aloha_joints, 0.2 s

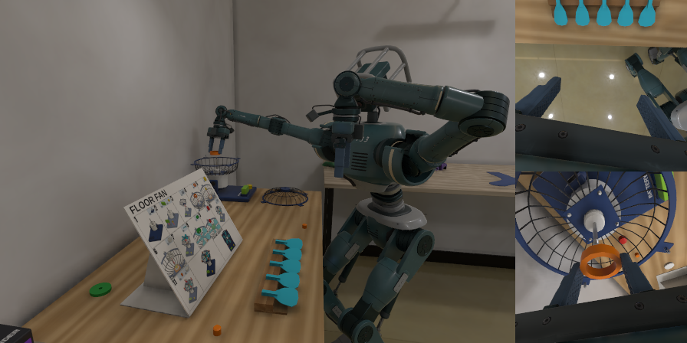R joints 112 66 -100 39 -74 95 -64, 486 -618 239, 27 21 -94, -62 79 0, 53. L joints 149 57 -123 105 -56 101 -2, 380 291 330, 0 -1 -100, -71 -71 0, 110. Torso joints 301. Base. Camera 879 935 507, -37 -90 -23, -93 38 0
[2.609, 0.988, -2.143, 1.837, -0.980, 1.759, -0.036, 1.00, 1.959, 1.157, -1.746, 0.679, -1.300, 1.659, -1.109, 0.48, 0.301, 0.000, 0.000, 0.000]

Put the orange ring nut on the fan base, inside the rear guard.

[2.608, 0.988, -2.143, 1.836, -0.980, 1.759, -0.037, 1.00, 1.874, 1.213, -1.740, 0.733, -1.273, 1.584, -1.147, 0.40, 0.301, 0.000, 0.000, 0.000]
